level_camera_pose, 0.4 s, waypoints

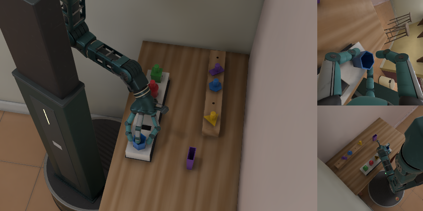R -66 1372 783, -15 59 -79, -91 -40 -12, 49, tips 0 -37 152, 21 12 149, -32 18 152. Base. Camera 2247, 0 83 56, 100 0 0
R484843446485559421409460488049t500500500i500500500m500500500 B500500500

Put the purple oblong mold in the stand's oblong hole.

R484843446484559421409460488059t500499500i512507503m499500500
